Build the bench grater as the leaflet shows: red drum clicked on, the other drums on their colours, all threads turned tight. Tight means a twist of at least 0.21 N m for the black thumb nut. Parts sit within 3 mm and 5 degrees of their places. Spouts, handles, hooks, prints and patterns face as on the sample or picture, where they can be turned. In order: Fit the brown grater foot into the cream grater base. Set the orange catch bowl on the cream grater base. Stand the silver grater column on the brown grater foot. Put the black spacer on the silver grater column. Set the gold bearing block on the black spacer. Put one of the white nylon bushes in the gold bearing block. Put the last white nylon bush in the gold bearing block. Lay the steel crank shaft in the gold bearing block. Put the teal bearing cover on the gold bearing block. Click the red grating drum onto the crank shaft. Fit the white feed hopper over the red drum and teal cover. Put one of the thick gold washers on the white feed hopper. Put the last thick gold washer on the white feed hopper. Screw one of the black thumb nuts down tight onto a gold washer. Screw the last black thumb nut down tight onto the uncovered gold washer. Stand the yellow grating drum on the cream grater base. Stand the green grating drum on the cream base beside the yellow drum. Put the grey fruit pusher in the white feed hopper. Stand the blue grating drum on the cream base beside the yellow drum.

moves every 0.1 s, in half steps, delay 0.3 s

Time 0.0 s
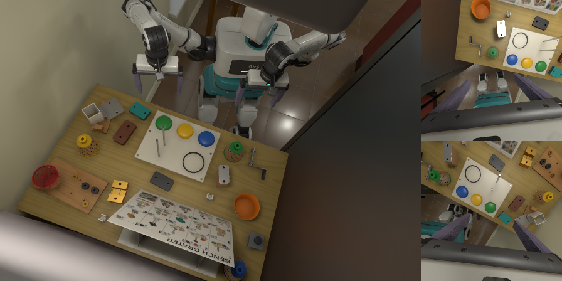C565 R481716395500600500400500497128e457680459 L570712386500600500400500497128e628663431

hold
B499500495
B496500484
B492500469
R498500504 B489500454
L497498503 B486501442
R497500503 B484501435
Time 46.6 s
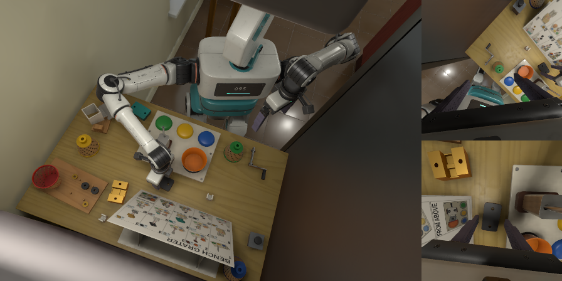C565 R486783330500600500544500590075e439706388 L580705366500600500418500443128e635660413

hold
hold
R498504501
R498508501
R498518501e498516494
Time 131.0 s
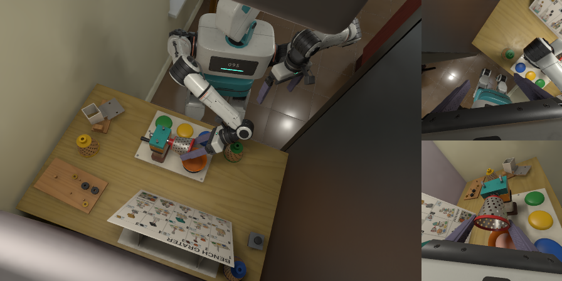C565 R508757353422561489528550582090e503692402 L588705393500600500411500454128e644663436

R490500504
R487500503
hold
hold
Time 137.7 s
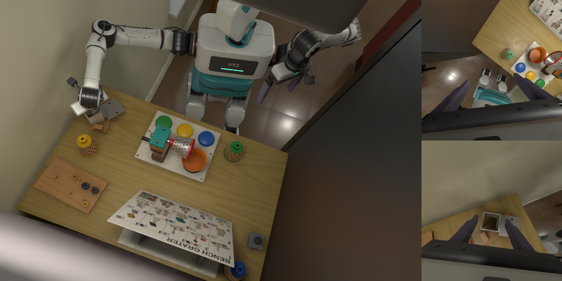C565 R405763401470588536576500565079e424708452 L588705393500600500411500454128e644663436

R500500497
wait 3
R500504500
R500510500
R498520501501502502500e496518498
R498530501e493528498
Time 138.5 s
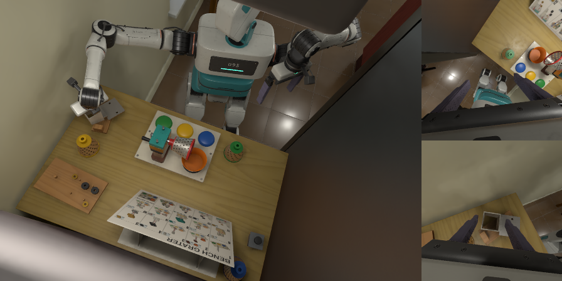C565 R405763400470588536576500565079e424708451 L588705393500600500411500454128e644663436

R500540500e494522502
R500544500
R500540500
R500532500e496518501
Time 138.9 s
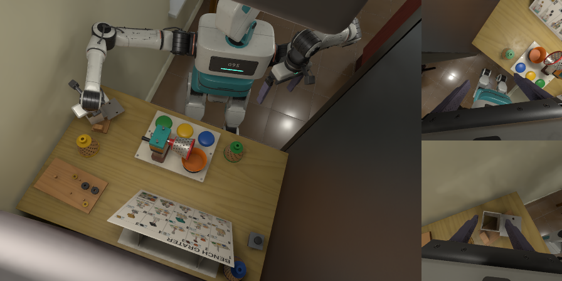C565 R405768400470588536577500564079e423712451 L588705393500600500411500454128e644663436

R500522500
R500512500
R500504500
hold
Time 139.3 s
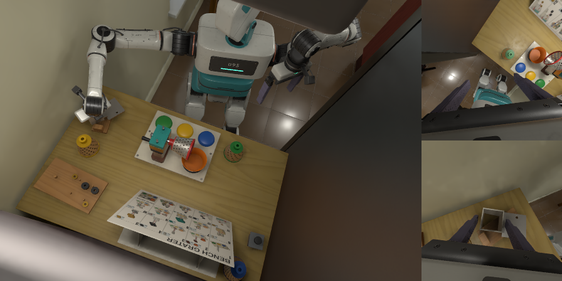C565 R405776400469588536576500564079e423715451 L588705393500600500411500454128e644663436

R500500500498500501468
hold
hold
hold
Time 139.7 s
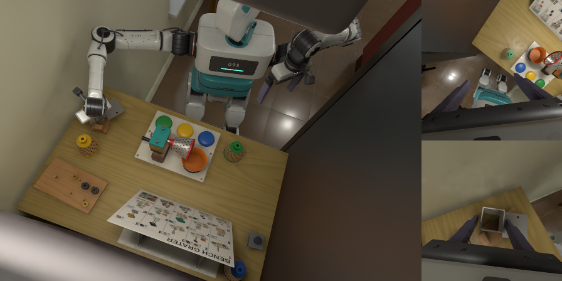C565 R405778400469588536576500564079e422716451 L588705393500600500411500454128e644663436

hold
hold
hold
hold
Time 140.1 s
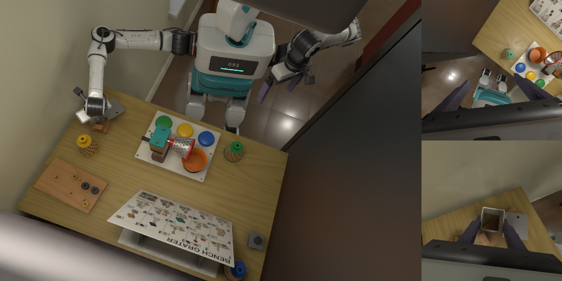C565 R405778400469588536576501564059e422716451 L588705393500600500411500454128e644663436

R500488500
R502472499
R507450496502496496500
R518428493502490493500e507472496
R535422485501480492500e511456498
R554426477499470487500e516448497
R572434469498460483500e516454494
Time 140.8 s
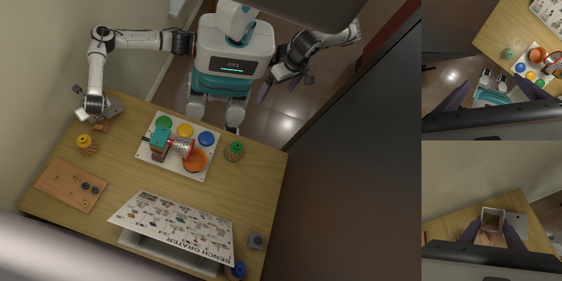C565 R405772400469588535576501565059e422715452 L588705393500600500411500454128e644663436

R583440465498452483500e516462491
R588442463497448484500e516466488
R588442463497448484500e518466487
R589442462495448486500e521464484
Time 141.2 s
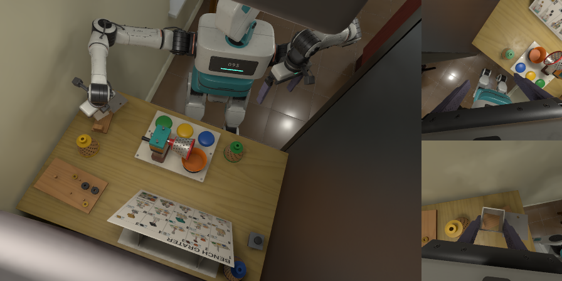C565 R416757395470592526559496581059e425705451 L588705393500600500411500454128e644663436

R589442462495448488500e524464482
R589442462495446491500e527462479
R589440462495446494500e530462479
R589440462493446495500e533462477
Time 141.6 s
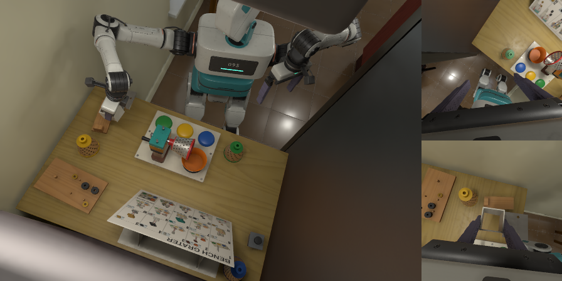C565 R435744387472596511522495597059e429698448 L588705393500600500411500454128e644663436

R589442462495446497500e536462477
R588444461494446500500e537464476
R589448462493446504500e539468474
R592456460490444506500e539470474
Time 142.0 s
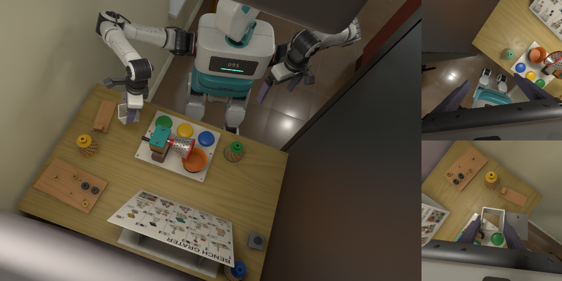C565 R455732378476597494480501598059e435690444 L588705393500600500411500454128e644663436

R595464460491442508500e540474473
R598474460491442511500e543476470
R599486459489442515500e542482469
R592504462489446515500e536488471
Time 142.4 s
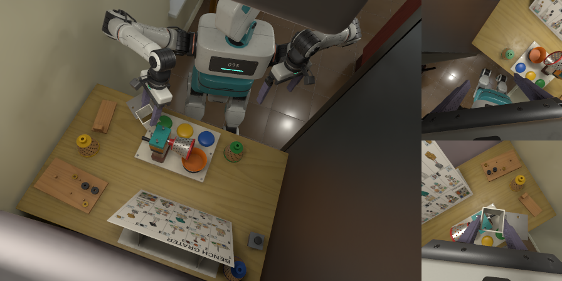C565 R475721369480595478441506581059e443682438 L588705393500600500411500454128e644663436

R577520467491456514500
R553532478494470511500
R529538488497482508500
R512530495
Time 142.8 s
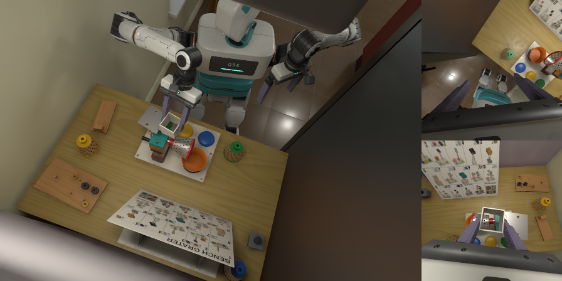C565 R497718360484591462412504547059e452679432 L588705393500600500411500454128e644663436

R501522502
R500512503
R498504501500500503500
hold
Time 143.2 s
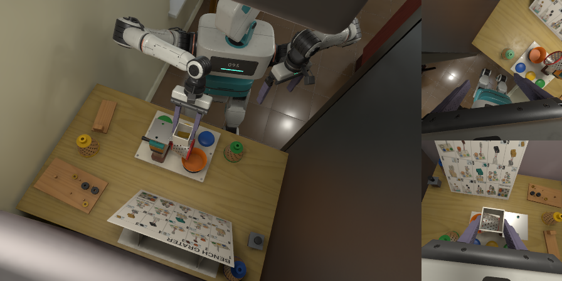C565 R505726357486589456405501532059e453680428 L588705392500600500411500454128e644663436

hold
R500498503501500504500
hold
hold
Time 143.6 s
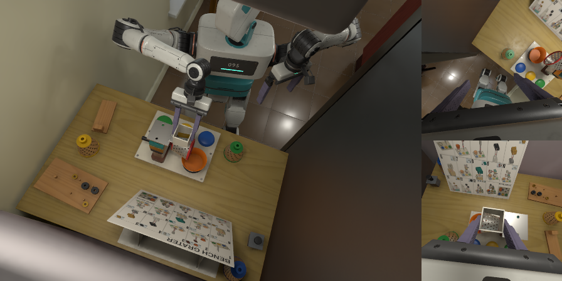C565 R505728357486589456405501532059e453681428 L588705393500600500411500454128e644663436

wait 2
R500496500
R500498500498500504500
R500500500
R501504502498502504500
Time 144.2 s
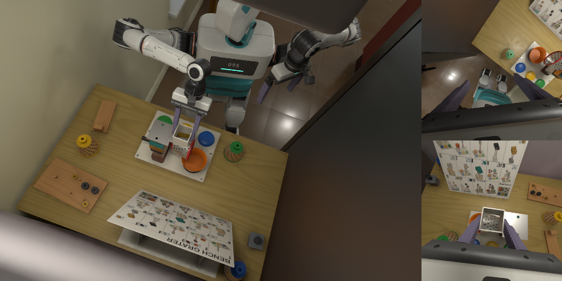C565 R505728357486589456405501532059e453681428 L588705393500600500411500454128e644663436

R501506502
R500508500
R498508501
R498508501
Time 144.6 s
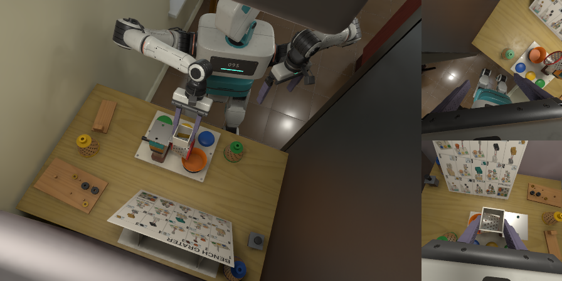C565 R505729357484588455406500533059e453681428 L588705393500600500411500454128e644663436

R501508502
R501508502
R500506500
R498506501
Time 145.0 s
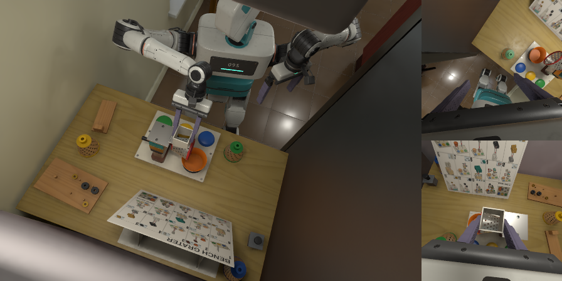C565 R505732356484588455406500533059e453682427 L588705393500600500411500454128e644663436

R500508503
R501506502
R500504500
R498502501
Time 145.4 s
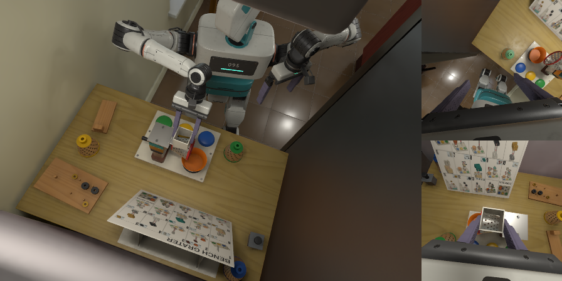C565 R505734357484588455406500533059e452682427 L588705392500600500411500454128e644663436

hold
hold
hold
hold
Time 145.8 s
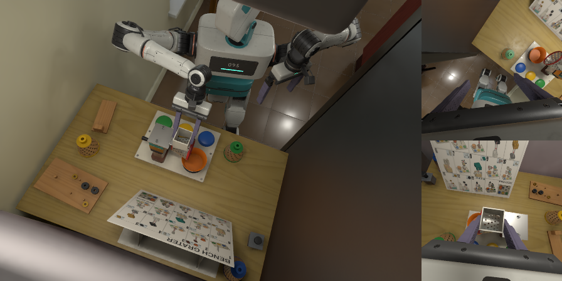C565 R505736356484588455406500533059e452683427 L588705392500600500411500454128e644663436

hold
hold
R500496503
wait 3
R498500501
R498502501
R498504501
R498504501
hold
hold
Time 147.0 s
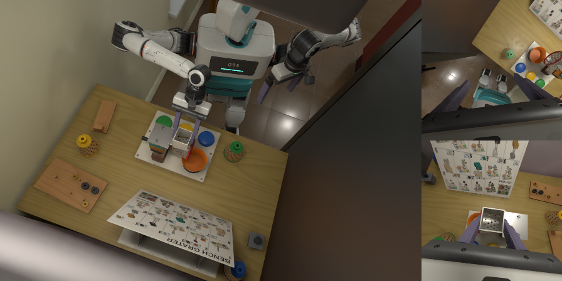C565 R505736357484588455405500533059e452683427 L588705393500600500411500454128e644663436

hold
R498502501499500498510
Re501494504
R500504500
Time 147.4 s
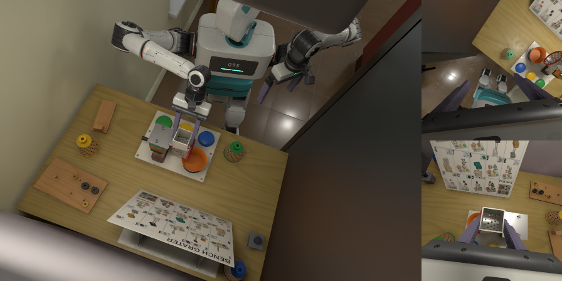C565 R505737357484588455405500533059e452683427 L588705393500600500411500454128e644663436

hold
hold
hold
hold
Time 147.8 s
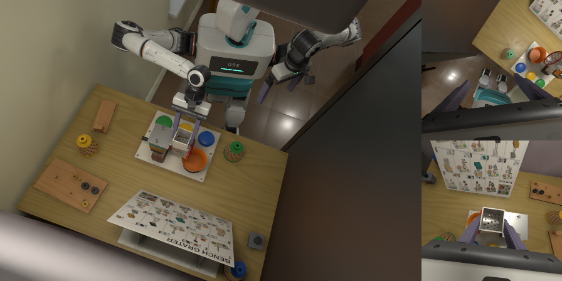C565 R505737357485588455405500532065e451683427 L588705393500600500411500454128e644663436

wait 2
R500496500 L489500494
R500490500 L476500484
R500482500501500502500 L455500470
R500476500 L439500458e436494469
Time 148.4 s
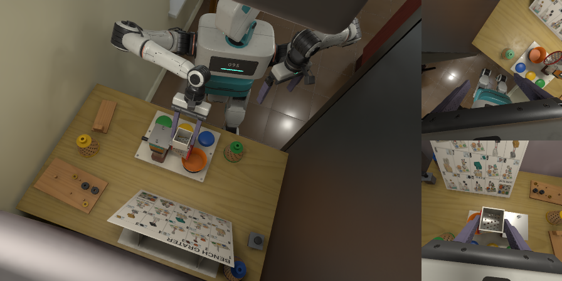C565 R505737357485588455405501533069e451683427 L588705393500600500411500454128e644663436

R500466500 L432502453e426498467
R500460500 L435502456e427504465
R502460499 L451500468
R502464499 L469500479
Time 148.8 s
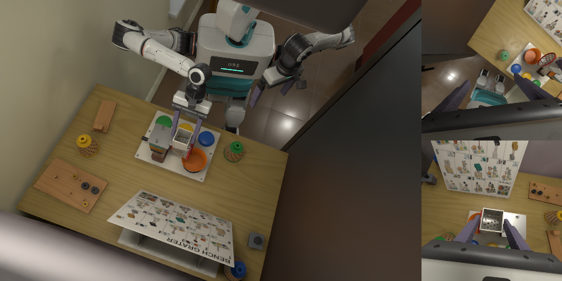C565 R505733357484588455405500533069e452682427 L579705386500600500411500455128e634662430

R500474500 L485500489
R500484500
hold
hold
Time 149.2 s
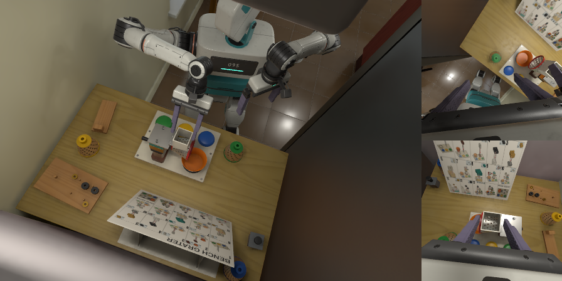C565 R505725357484588455405500533069e454680428 L568705379500600501411501455128e622663424

R500500500
hold
hold
B505500502
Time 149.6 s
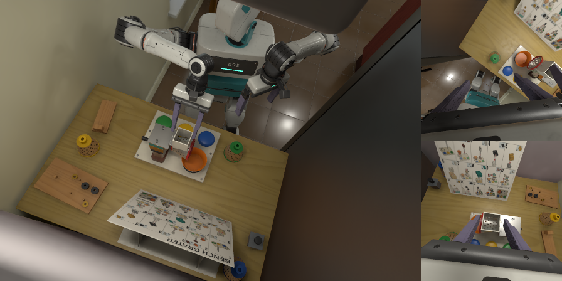C565 R505723357484588455405500533069e455679428 L567705379500600500411500455128e621663424

B517500506
B532500511
B544501515
B550501517
B548501516
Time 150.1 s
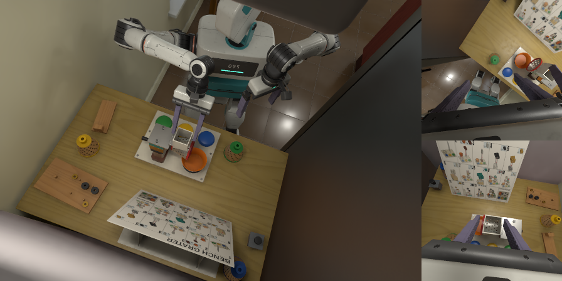C565 R506722352485588454405500531069e455679425 L568704375500600500411500453128e622663422

B538500513
B524500508
hold
R499496506498500501500
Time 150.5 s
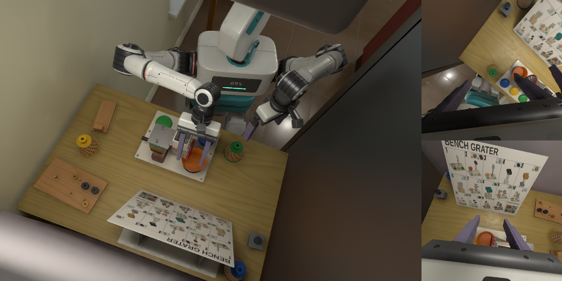C565 R512723327487588454404500527069e457679399 L573705353500600500414500449128e624663404

hold
hold
R500502497
hold
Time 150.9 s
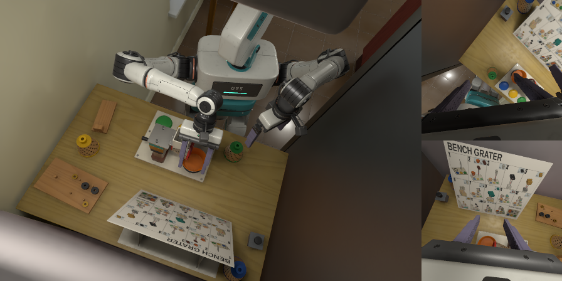C565 R513723324487588454403499526069e458679391 L574705350500600500414500448128e625663399

hold
R488506501500504497467
R473514500502510496500
R451524502504518492500
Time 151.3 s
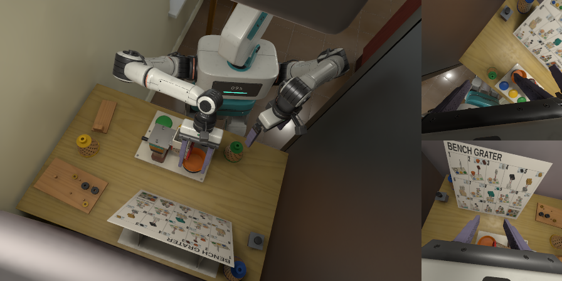C565 R513723324487588454403499526069e458679392 L574705350500600500414500448128e625663399

R434534505505524486500
R416542505505530484500
R408546504507534482500e440542530
R405548507507536482500e443542533
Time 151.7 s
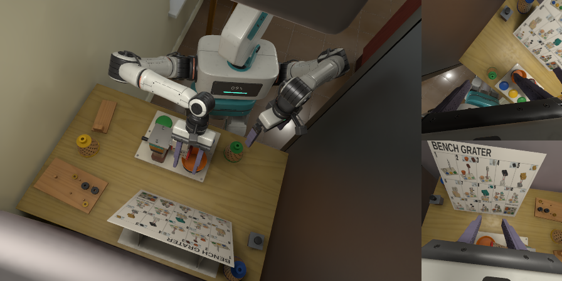C565 R505727324487589457407503536048e454681393 L574705350500600500414500448128e625663399

R405548507507536482500e447546533
R405548507508536484500e453546531
R404548505509536486500e459546529
R404548505508536487500e466542528
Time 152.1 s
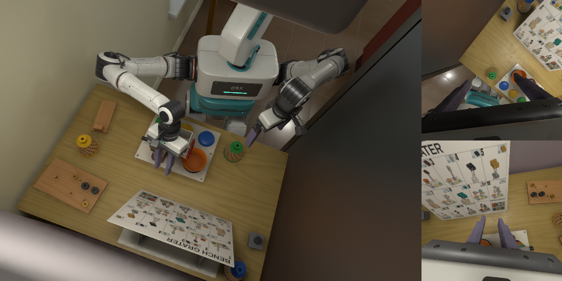C565 R485737325489593464420514559036e441691399 L574705350500600500414500448128e625663399

R405548507508538487500
R405546507509538488500
R404548505509538488500
R404548505509538488500
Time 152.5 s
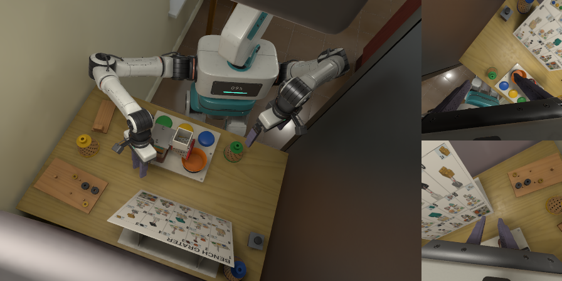C565 R464748327492596472441518579036e431701406 L574705350500600500414500448128e625663399

R405548507508538491500
R405548507510538493500
R405546504510538493500e497510502
R405546504510538493500e501506494
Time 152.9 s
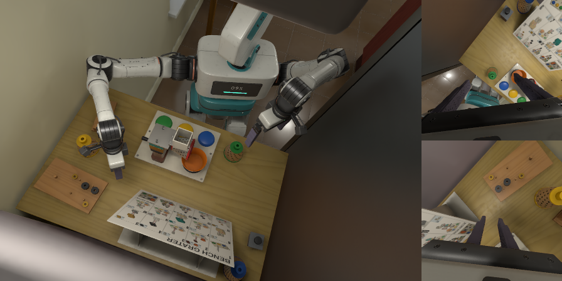C565 R442758328495598481469516594036e426710411 L574705350500600500414500448128e625663399

R406546506508538494500e502508486
R405546507509538496500
R406544506509536496500
R417540503508532497500
